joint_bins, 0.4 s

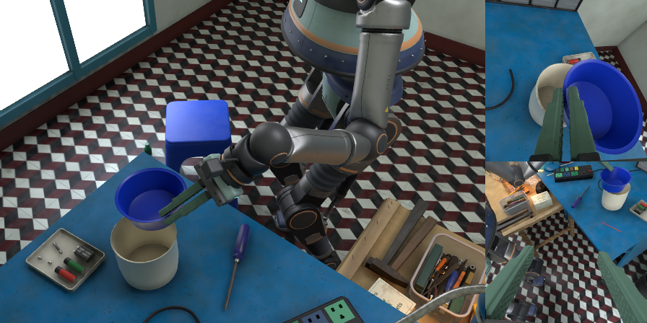R joints 75 33 -49 89 -64 90 -35, 433 -44 401, -21 74 -64, 98 15 -15, 80. L joints 6 28 32 101 -138 73 17, 499 501 188, 77 3 -63, 41 -79 46, 6. Torso joints 378. Camera 477 1039 861, -14 -69 -71, -98 17 2

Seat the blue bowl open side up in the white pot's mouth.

128 128 128 128 128 128 128 255 136 129 130 113 131 123 117 0 127
